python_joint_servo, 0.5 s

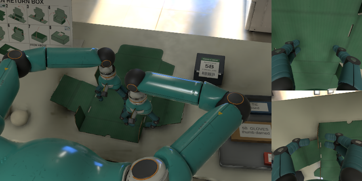R joints 101 60 -70 122 88 -90 -4, 419 -118 86, 0 -2 -100, 2 100 -2, 35, tips 0 -26 128, 12 27 130, -12 26 130. L joints 110 39 -84 81 91 -78 -25, 552 35 31, -1 -1 -100, 1 100 -1, 91, tips 0 54 147, 12 -54 148, -12 -54 148. Torso joints 379. Base. Camera -245 -333 1061, 63 21 -75, 25 -97 -6
right.servo_j([1.767, 1.044, -1.217, 2.126, 1.530, -1.571, -0.069])
right.gripper.move(0.035)
right.move_thumb(0.000, -0.026, 0.128)
right.move_index(0.012, 0.027, 0.130)
right.move_middle(-0.012, 0.026, 0.130)
left.servo_j([1.918, 0.682, -1.471, 1.409, 1.588, -1.361, -0.442])
left.gripper.move(0.091)
left.move_thumb(0.000, 0.054, 0.147)
left.move_index(0.012, -0.054, 0.148)
left.move_middle(-0.012, -0.054, 0.148)
torso.move(0.379)
base.move(0.000, 0.000, 0.000)

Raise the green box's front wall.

right.servo_j([1.681, 0.999, -1.275, 2.091, 1.409, -1.509, -0.079])
right.gripper.move(0.025)
right.move_thumb(0.000, -0.022, 0.129)
right.move_index(0.012, 0.020, 0.131)
right.move_middle(-0.012, 0.019, 0.131)
left.servo_j([1.886, 0.682, -1.507, 1.400, 1.574, -1.312, -0.454])
left.gripper.move(0.106)
left.move_thumb(0.000, 0.062, 0.145)
left.move_index(0.012, -0.061, 0.147)
left.move_middle(-0.012, -0.061, 0.147)
